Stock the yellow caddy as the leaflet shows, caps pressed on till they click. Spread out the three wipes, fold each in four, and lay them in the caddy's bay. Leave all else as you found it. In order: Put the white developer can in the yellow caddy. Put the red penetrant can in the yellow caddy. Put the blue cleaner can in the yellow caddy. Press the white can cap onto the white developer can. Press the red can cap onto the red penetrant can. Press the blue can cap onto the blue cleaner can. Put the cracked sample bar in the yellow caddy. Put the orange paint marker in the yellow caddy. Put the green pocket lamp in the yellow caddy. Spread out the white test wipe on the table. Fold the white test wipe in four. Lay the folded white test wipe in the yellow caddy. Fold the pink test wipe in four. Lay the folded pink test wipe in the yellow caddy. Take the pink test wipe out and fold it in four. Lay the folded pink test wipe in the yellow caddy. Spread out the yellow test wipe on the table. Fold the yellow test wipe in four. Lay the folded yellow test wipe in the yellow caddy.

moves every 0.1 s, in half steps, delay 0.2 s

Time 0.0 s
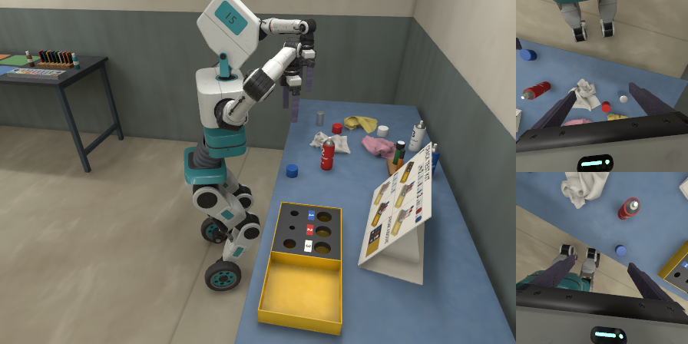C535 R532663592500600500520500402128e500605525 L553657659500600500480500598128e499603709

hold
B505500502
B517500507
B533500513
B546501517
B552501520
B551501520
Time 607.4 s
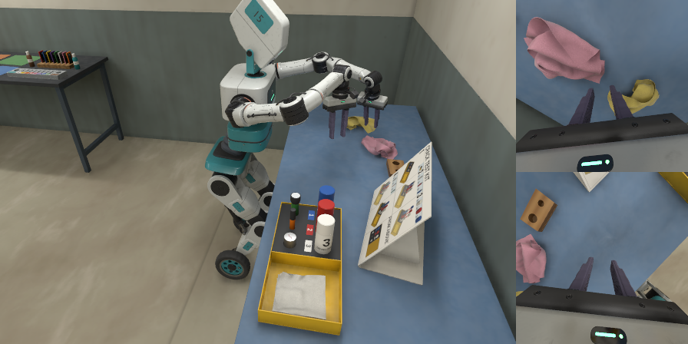C535 R582685582503600491404500471042e531631533 L639706648521595521424502565038e577640691

R503506499502512501500 L508516493504528498500
R503504499502510501500 L505514496504520498500
R500500500500506500500 L502508497501512498500
L501502498500506500500
R500500500
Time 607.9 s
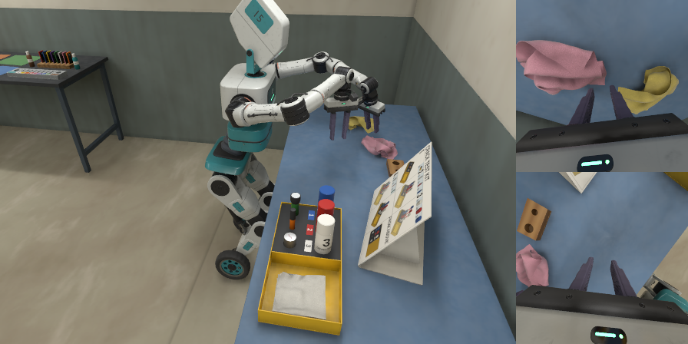C535 R583686582501600492402500482042e531632534 L641711646528594520443500582038e578640693

hold
hold
L502504501
L502508501500502500497
L502514504500506500497
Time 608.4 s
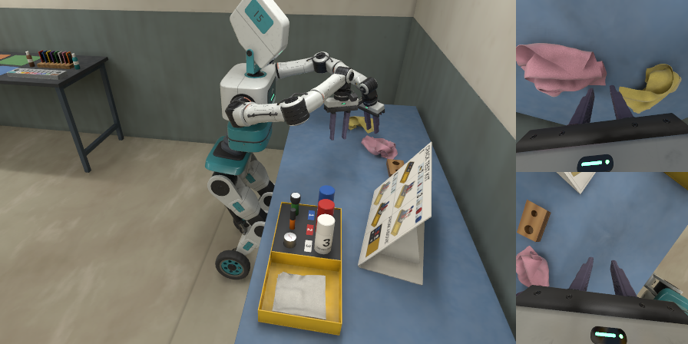C535 R583686582501600491402500483042e531632534 L642711646528594519444500583038e578640693

L504518505499506502500
L506522506499508502500
L506524506499508502500
L504522505500508500500
L504518505500506500500
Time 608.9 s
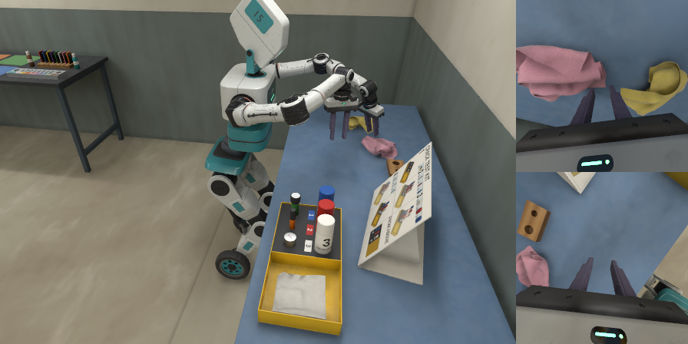C535 R583686582501600491402500483042e531632534 L643717647528594517450500587035e579642695

L502512504500504500500
L501508503500502500497
L500504500500502500497
hold
L500500500499500502497
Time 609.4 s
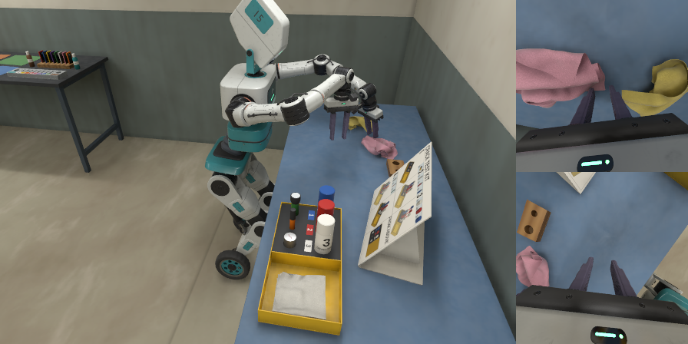C535 R583686582501600491402500483042e531632534 L643720648529594516453500588035e579644697

hold
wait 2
L501502498
L499504497
L499508497
L499510497
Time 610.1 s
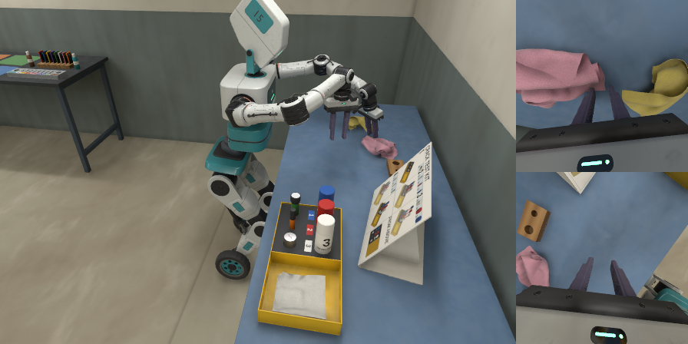C535 R583686582501600491402500483042e531632534 L643720648528595515453500588032e579644696

L499512497
L499510497
L499508497
hold
L500504500
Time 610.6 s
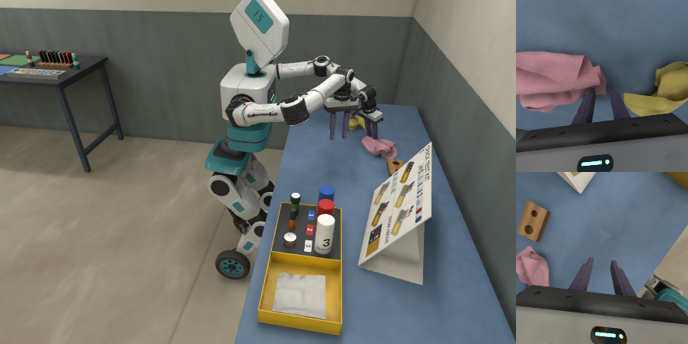C535 R583686582501600491402500483042e531632534 L643723647528595515453500588032e579646696

hold
L500504500500500500500
hold
L499504502500500500492
hold
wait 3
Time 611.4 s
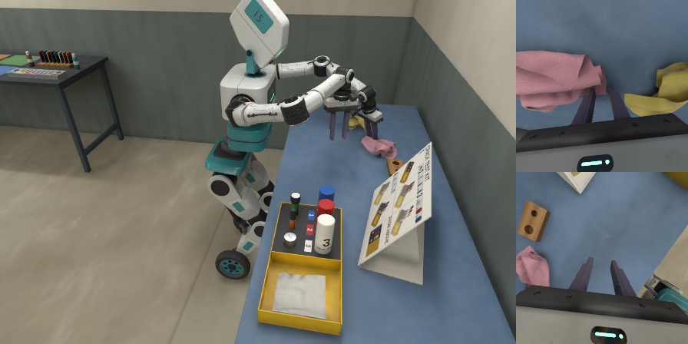C535 R583686582501600491402500483042e531632534 L643723647529595515453500588029e579645696

hold
L499504502502500501490
L499504502502500501490
hold
hold
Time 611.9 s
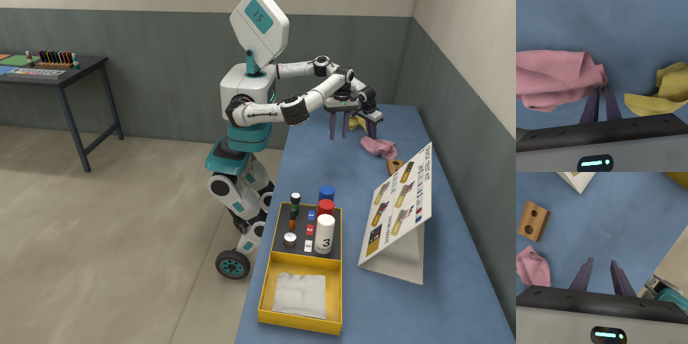C535 R583686582501600491402500483042e531632534 L643723647529594515453500588014e579646696

L499504502500500500495
hold
L499504502502500501495
hold
hold
hold
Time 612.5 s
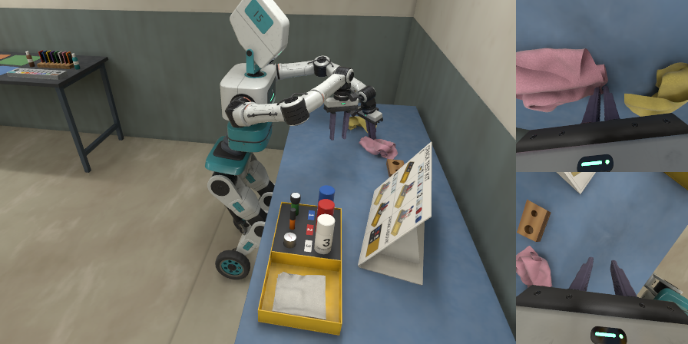C535 R583686582501600491402500483042e531632534 L643723647529594516453500588009e579645696

L500504500499500502495
hold
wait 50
L499500502
L499494502
L499484502
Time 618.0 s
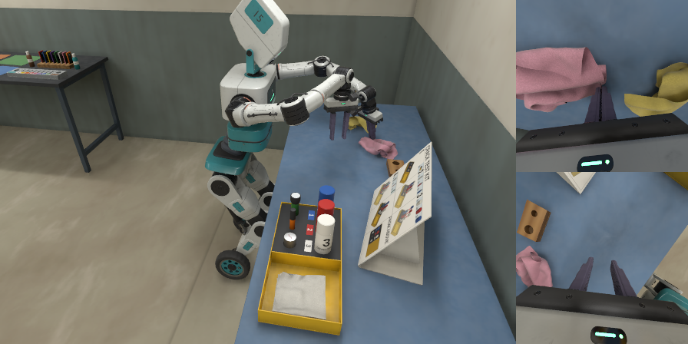C535 R583686582501600491402500483042e531632534 L643723647529595515453500588002e579646696

L497474501
L496468500
L494464499
L492458498500496500500
L489454498500494500500
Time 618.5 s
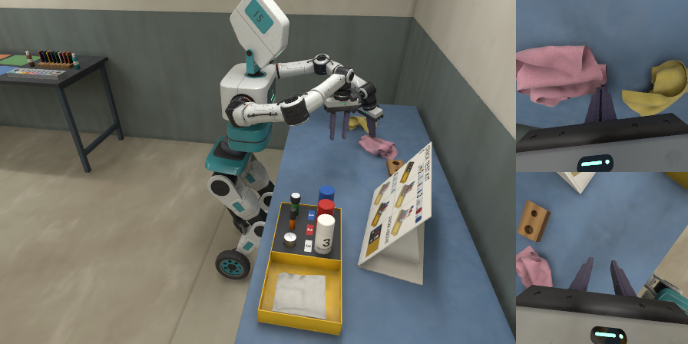C535 R583686582501600491402500483042e531632534 L642717647528595515453500588002e579642697

L488450497500494500500
L485450498499494502500
L486448496499494502500
L485448498501492503500
L485450498502492501500
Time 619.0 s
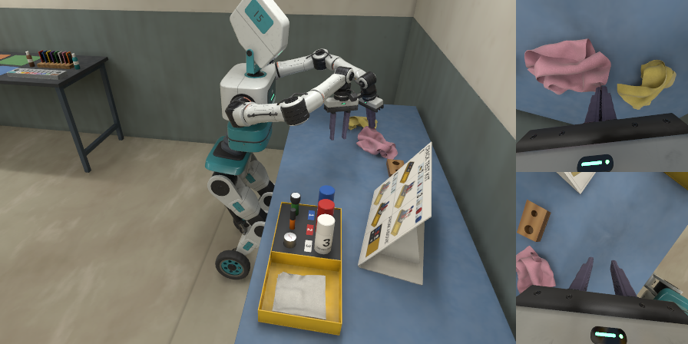C535 R583686582501600491402500483042e531632534 L639703647527595516448500586002e577635697

L488452497500494500500
L485452498499492502500
L483450502499490502500
L480450502499490502500
L477452503498488503500
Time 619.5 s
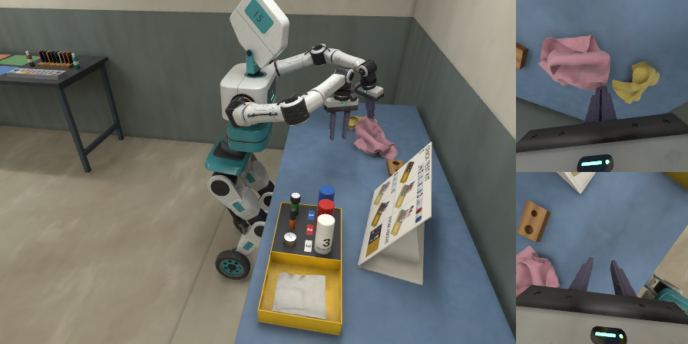C535 R583686582501600491402500483042e531632534 L635689646525595518442500582002e575629696

L475454504498488503500
L474454505498488503500
L474454505499486502500
L476452505499486502500
L475454504498488503500
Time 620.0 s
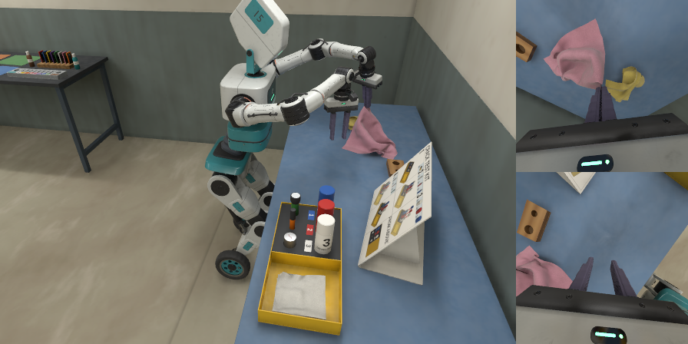C535 R583686582501600491402500483042e531632534 L629677647521596518435500576002e572624696

L476456505498488503500
L479460504498488503500
L480464502499490502500
L485476503499494502500
L492486502499496502500e491488499
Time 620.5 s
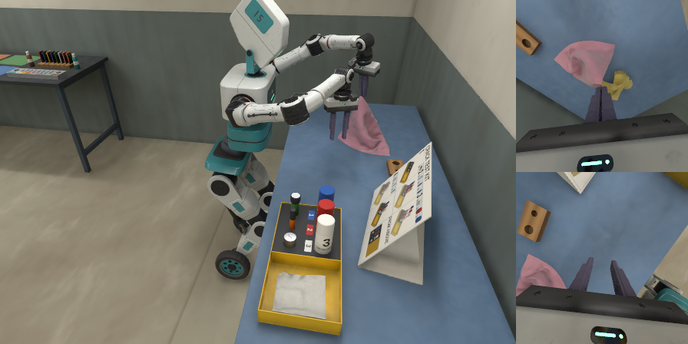C535 R583686582501600491402500483042e531632534 L622664648516597519425500566002e569617695

hold
L500498500
hold
hold
hold
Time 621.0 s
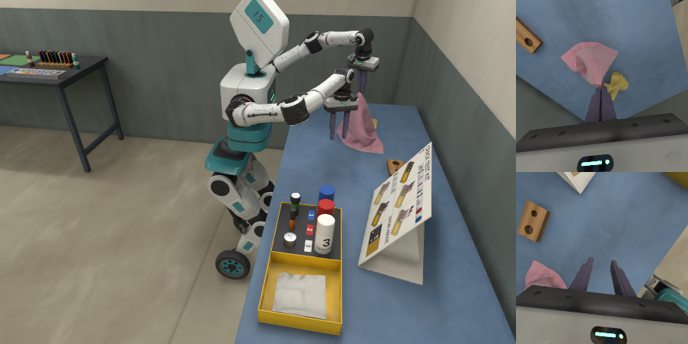C535 R583686582501600491402500483042e531632534 L620661649515597519424500564002e568616695

hold
hold
hold
hold
hold
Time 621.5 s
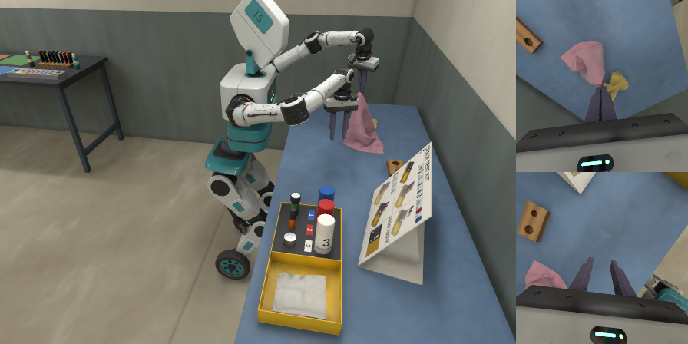C535 R583686582501600491402500483042e531632534 L620661649515597519424499564002e568616695

hold
hold
hold
hold
hold
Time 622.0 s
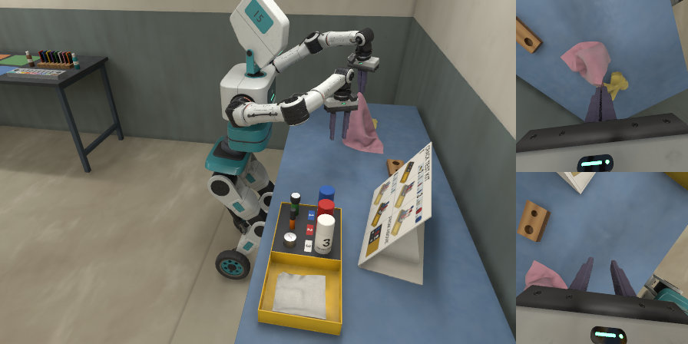C535 R583686582501600491402500483042e531632534 L620661649515597519424499564002e568616695

hold
hold
hold
hold
hold
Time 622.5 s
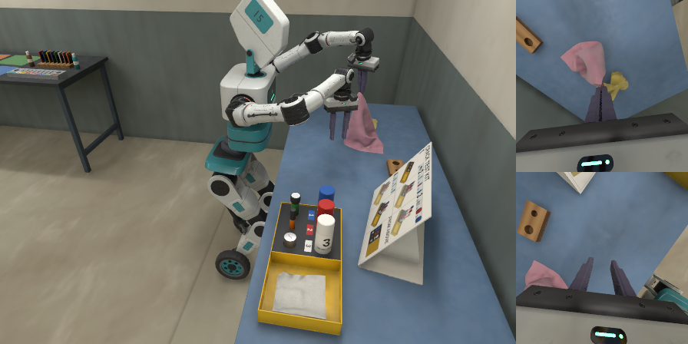C535 R583686582501600491402500483042e531632534 L620661649515597519424499564002e568616695

hold
hold
hold
hold
hold
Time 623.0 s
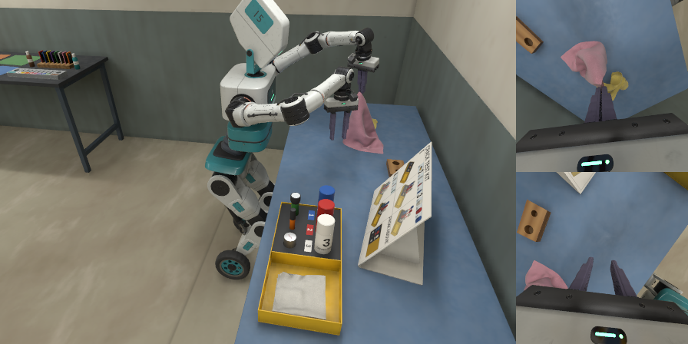C535 R583686582501600491402500483042e531632534 L620661649515597519424499564002e568616695

hold
hold
hold
hold
hold
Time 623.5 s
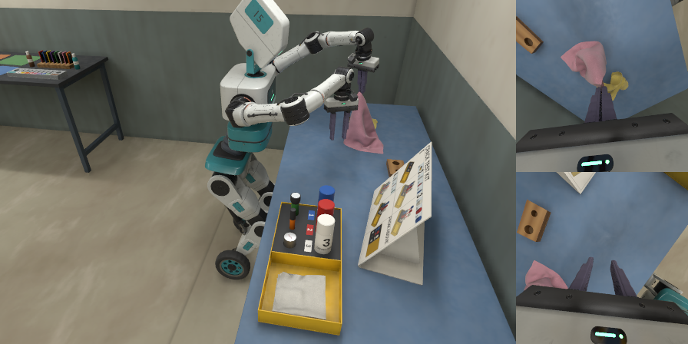C535 R583686582501600491402500483042e531632534 L620661649515597519424499564002e568616695

hold
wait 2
R495500497501506498500 L493496496498496499500
R488502493503510499500 L486492492497492501500e492488498
R479504485504518500500 L476486486494486503500e486482492
R472506481504524500500 L467480481493480505500e486484492
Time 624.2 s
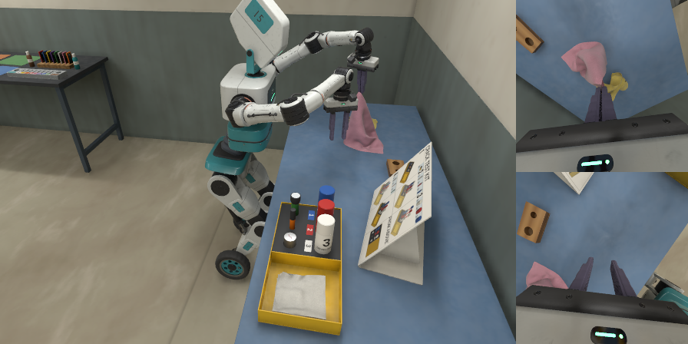C535 R582686581501600492401500486042e530632532 L619660648515597518422500562002e567615695

R467504476504528500500 L462478478492478507500e488486493
R466504475507530500500 L458476478490476506500e487482495
R463508476507530500500 L458476478490476506500e481478496
R463506476506530501500 L457476475490476506500
R465506477507532500500 L454482476490474506500
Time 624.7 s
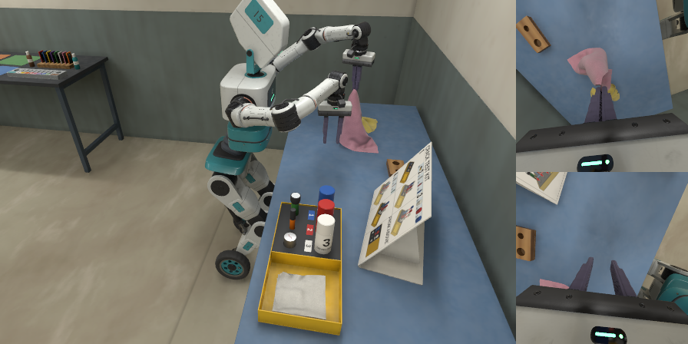C535 R573688575501600498401501513042e521634524 L609654642507599512410501544002e563610693

R465508477507532500500 L453488477491472504500
R464510479505530499500 L452492479491472504500
R465510480506530497500e449510472 L450496478489472503500
R467510481506530497500e446510473 L450500478490472501500
R464510482506530497500 L449500480492472502500
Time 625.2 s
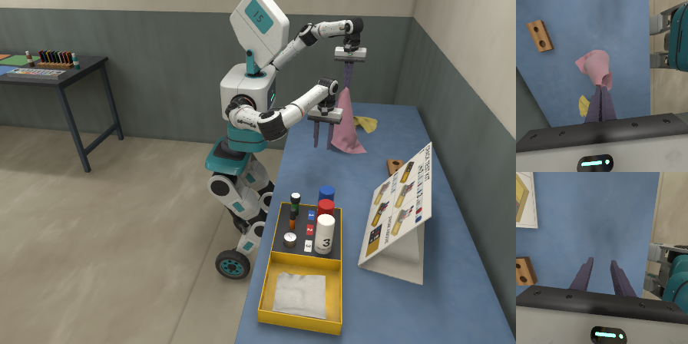C535 R563690569503600504409501542042e508638515 L596651636502600504402501519002e560606696

R465510480506530497500 L450500478492472502500
R469508482506528497500 L452500479490474501500
R472508484506526497500 L457500482490476501500
R476508486506522497500 L465498484492478502500
R481506489504514498500 L475500488496486502500
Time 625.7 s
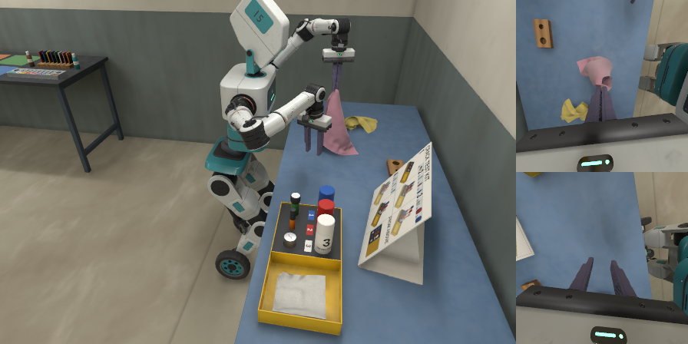C535 R554693564508599509424501565042e494643509 L582651630501600496400501494002e557602702

R490502494502508501500 L485500494497492501500
R497500498
L500500500
R500502500500500500500
hold
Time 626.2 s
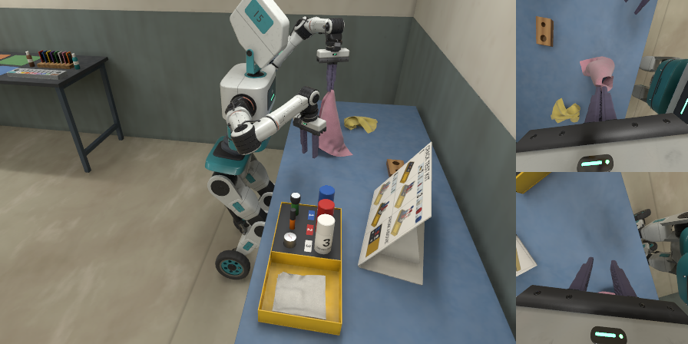C535 R552693562510599510429500571042e489645508 L579651628501600493401500486002e556601703

R500500500
hold
hold
hold
hold
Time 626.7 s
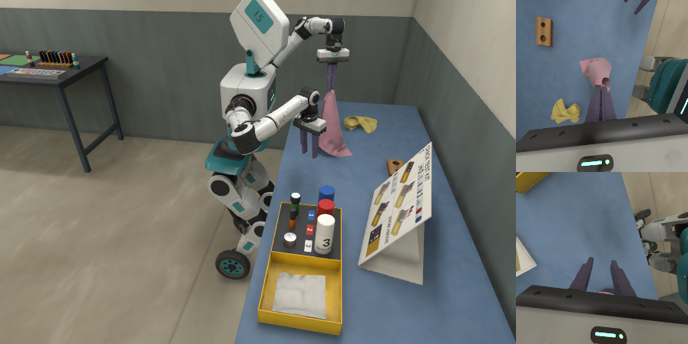C535 R552694562510599510429500571042e489645508 L579651628501600493401500486002e556601703

hold
hold
hold
hold
hold
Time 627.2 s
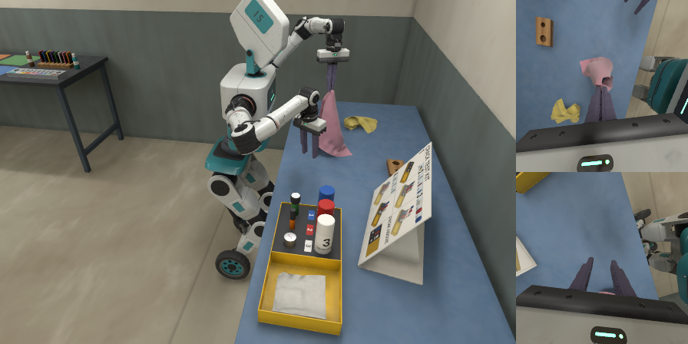C535 R552694562510599510429500571042e489645508 L579651628501600493401500486002e556601702

hold
hold
hold
R500502507504498498500
R503504515507494495500
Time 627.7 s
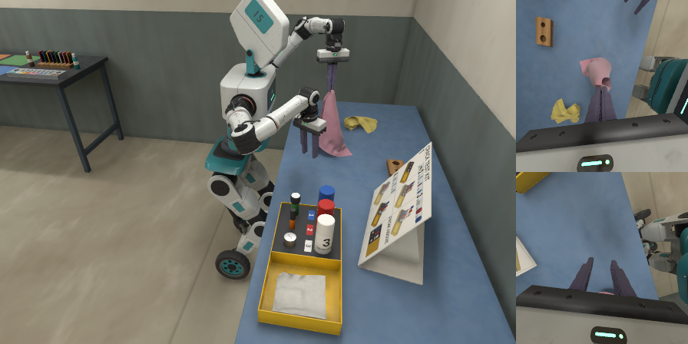C535 R552694562510599510429500571042e489645508 L579651628501600493401500486002e556601703

R505508526511488493500
R507512536515482490500
R508512542517480487500
R511512545520480486500
R509512547521478487500
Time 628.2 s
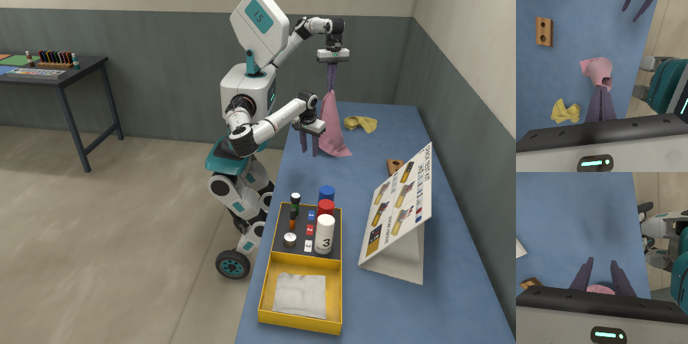C535 R553696570515596523421498561042e487648507 L579651628501600493401500486002e556601703

R509512547521478487500
R508512549521480487500
R507512548520480486500
R506512545519480488500
R509512544519482491503
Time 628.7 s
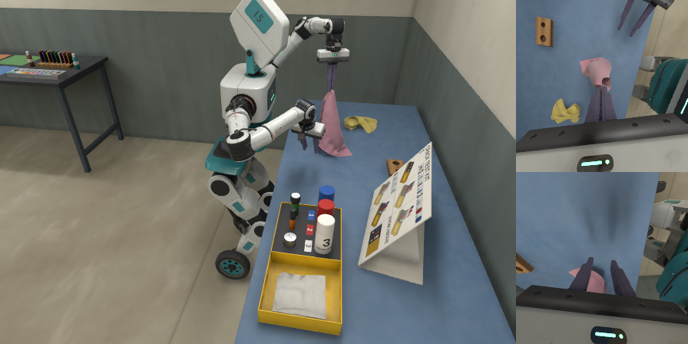C535 R556700583520587544410499543042e484652507 L579651628501600493401500486002e556601703

R512512544519484491500
R511512541518488492500
R511512541520490493500e511504502
R513512542519490495500e516504500
R513510542517492494500e521508503
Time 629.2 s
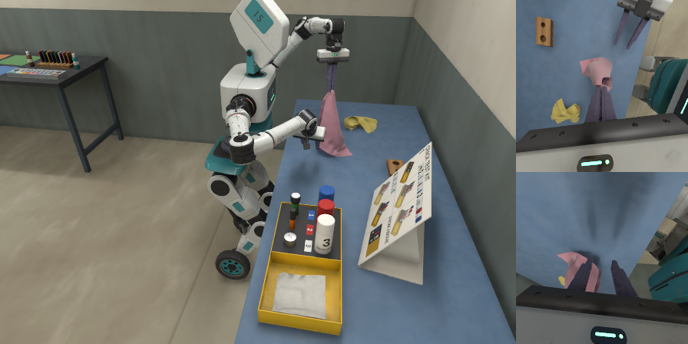C535 R558703595519576562405499530045e487654507 L579651628501600493401500486002e556601703

R513510542517492494504e521512503
R511512541519492495500e523512504
R511512541518492497500e526514503
R511508537515492495500e525512505
R510506531512492495500e521512503
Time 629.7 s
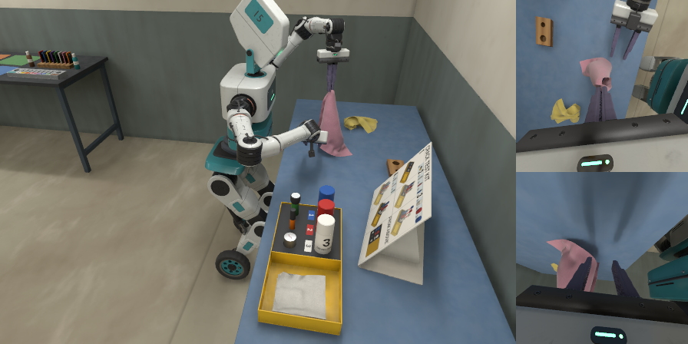C535 R561706606516565574403499522049e492656508 L579651628501600493401500486002e556601703

R507506520509496496500e514510504 Le494494499
R503504511505498499500
hold
hold
R500500500
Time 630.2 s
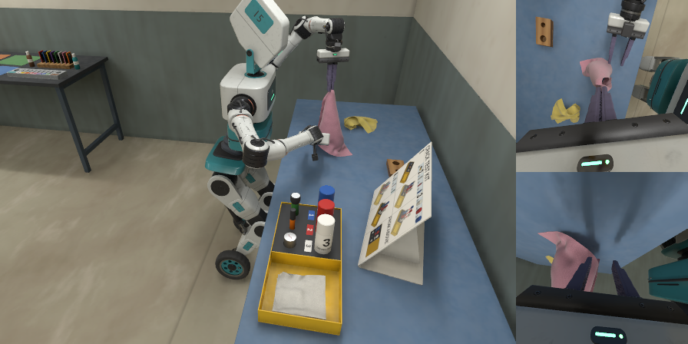C535 R563707612514558580402500517049e497659509 L579651628501600493401500486002e555600702

hold
hold
R500500504500502500500
R500502507500504500493
R499504513500508500500
R499504518500512500486
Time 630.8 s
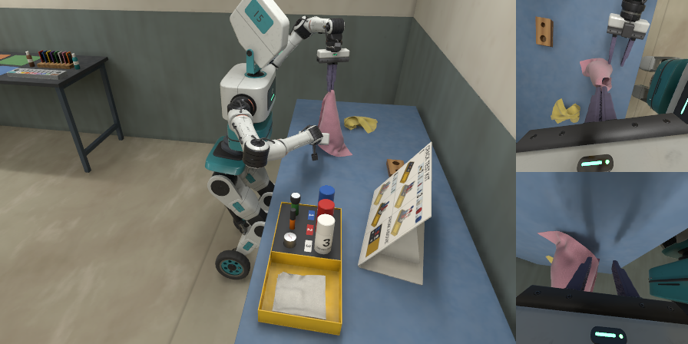C535 R563708613515558580402500519049e497659509 L579651628501600493401500486002e555600702

R500504521500516500500
R499506522500516500491
R499506522500512500500
R501504522501510498500
R502504520
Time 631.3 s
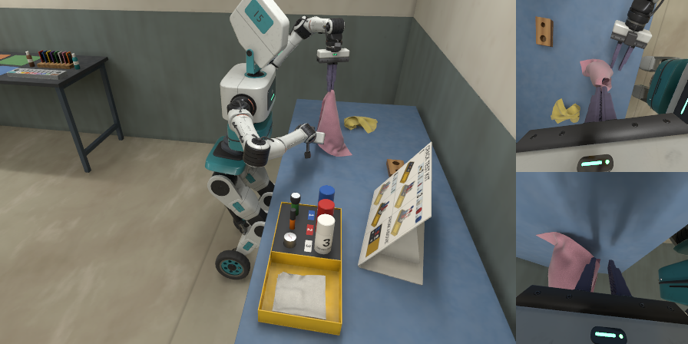C535 R563709619525558578405500531030e498658509 L579651628501600493401500486002e555600702

R504506521500504500500
R505506519
R505506519e524490507
R506506517
R508506518
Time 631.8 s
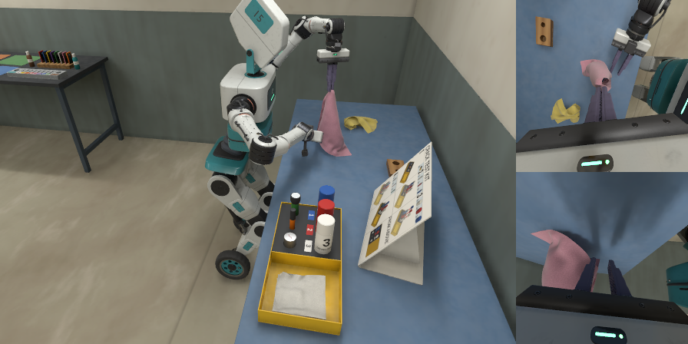C535 R564711624528558577406500535030e504656511 L579651628501600493401500486002e555600702

R506506517
R505504515
R504504509
R502502504
hold
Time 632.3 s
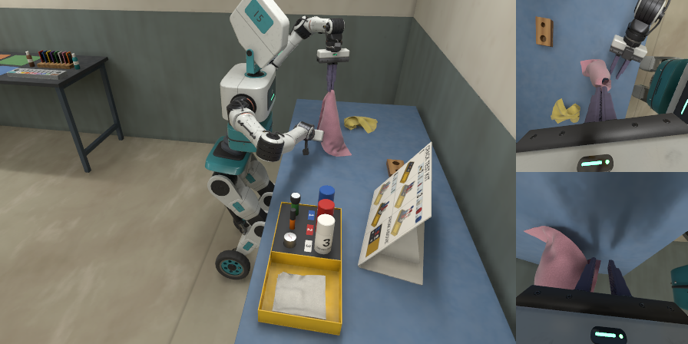C535 R565712628528558577406500535030e510656513 L579651628501600493401500486002e555600702

hold
R500500500
hold
hold
hold
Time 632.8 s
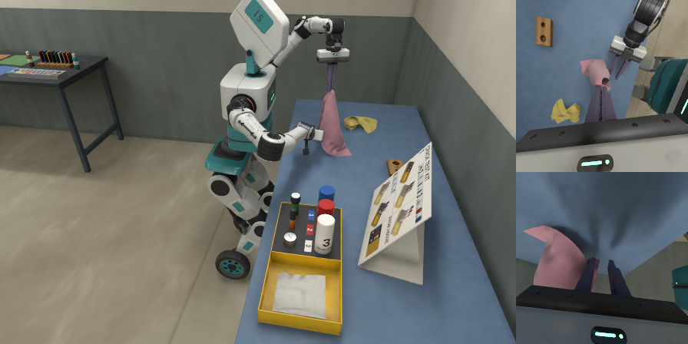C535 R565712628528558577406500535030e510656513 L579651628501600493401500486002e555600702

hold
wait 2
R501500503
R503500506
R505500512
R505498515
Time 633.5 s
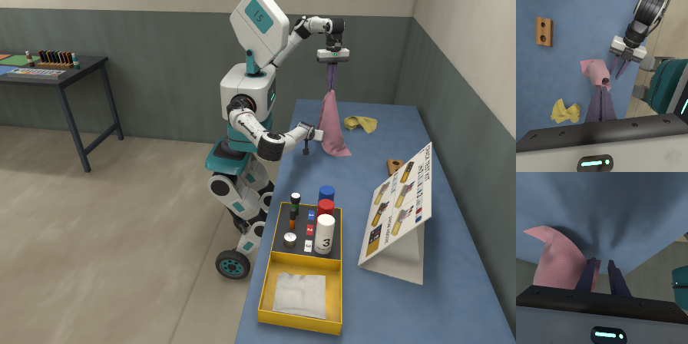C535 R565712629528558577406500535030e511656514 L579651628501600493401500486002e555600702

R505498515
R507498516
R507500516
R506502517
R506500517e518494508
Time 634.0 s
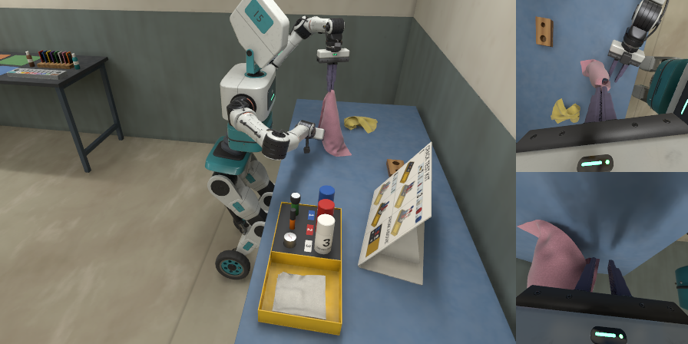C535 R567712633528558577406500535030e516655516 L579651628501600493401500486002e555600702

R506500517e518494508
R505500515e516500509
R505502512e515500511
R505502507
hold
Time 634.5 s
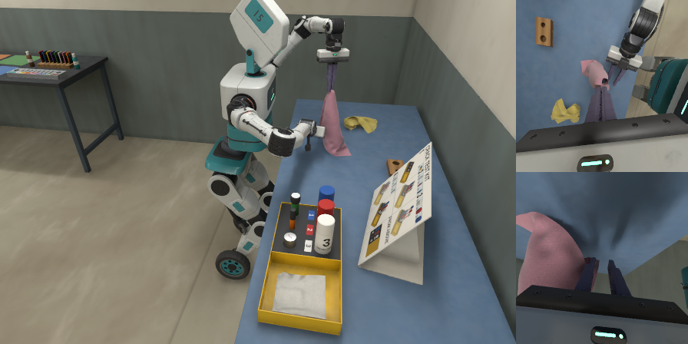C535 R568712637528558577406500535030e521655519 L579651628501600493401500486002e555600702

R501498503
R499500502
hold
hold
hold
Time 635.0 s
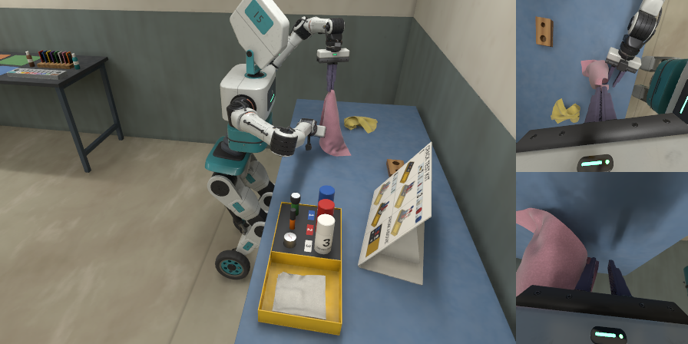C535 R569712638528558577406500535030e521655520 L579651628501600493401500486002e555601702

hold
hold
hold
hold
R500500500500504500500
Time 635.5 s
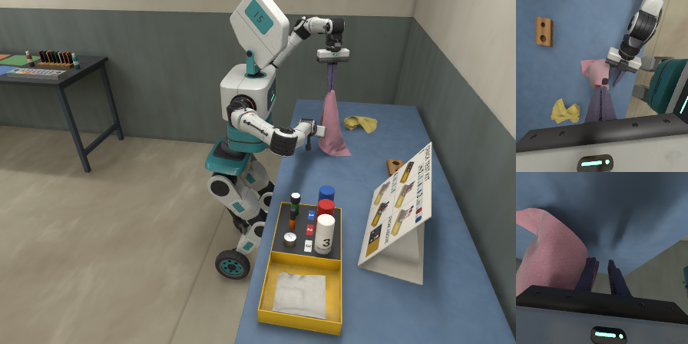C535 R569712638528558577406500535030e521655519 L579651628501600493401500486002e555601702

R499500502499508502503
R500500504496516502503
R501500505496522502500
R501498505496528502500
R501498505495530504500
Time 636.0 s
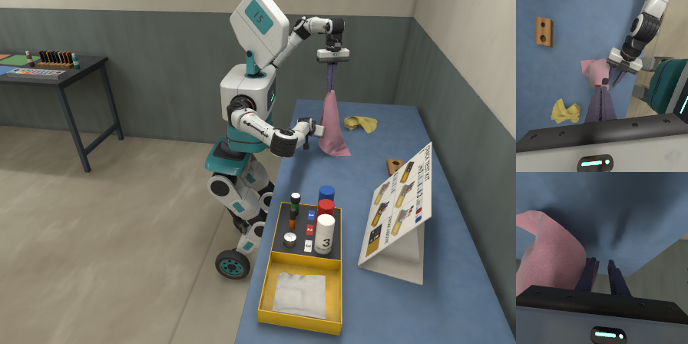C535 R569712639534559573410500543033e522659520 L579651628501600493401500486002e555601702

R501498505495532504500
R501498505494532503503
R501498505496530502500e542510539
R504498505496532502500
R502500504496532502500
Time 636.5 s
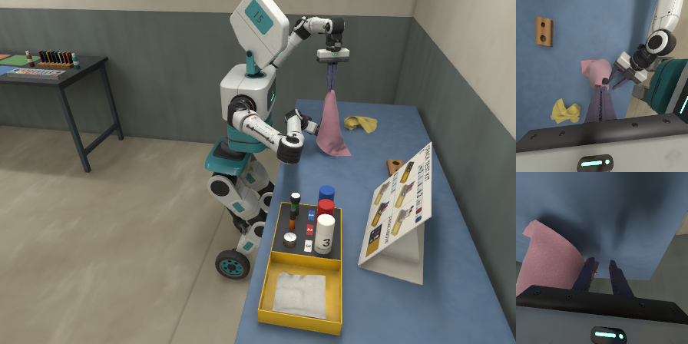C535 R569712640551564558425500567036e531666528 L579651628501600493401500486002e555600702

R501500505498530503503
R504498505498530503500
R504500505498530503500
R502500504498528503500
R501498503496524502500
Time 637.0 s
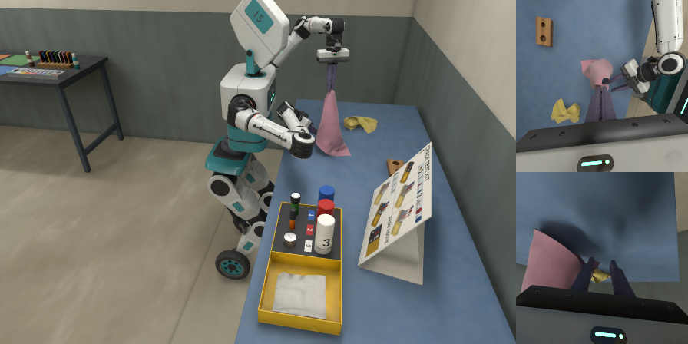C535 R570711642564566539448499585039e543670543 L579651628501600493401500486002e555600702

R499500502497516501500
R500500500500510500500
hold
hold
hold
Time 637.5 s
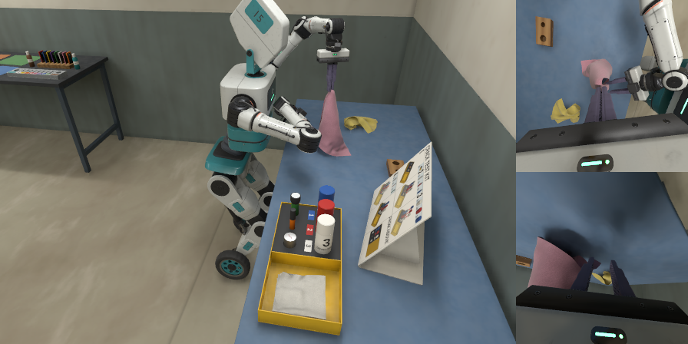C535 R570711642568568527463500593039e548671553 L579651628501600493401500486002e555600702

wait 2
L502500501
L505500503
L512500507
L517500507
L518500508
L518500508
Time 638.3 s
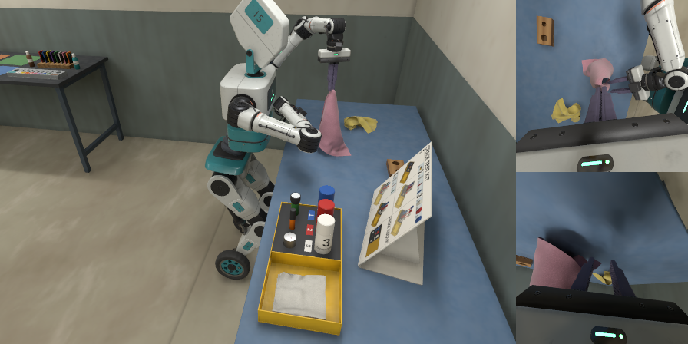C535 R570711642568568528463500593039e548671553 L581651629501600493401500487002e555601703

L517500510
L517500510
L516500512
L515500514
L514500515
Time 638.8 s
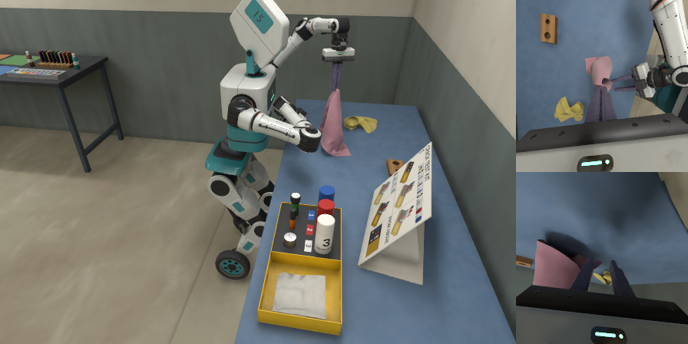C535 R570711642568568528463500593039e548671553 L586651632501600493401500486002e557602704

L513500517
L512500516
L509500512
L505500507
L504500505
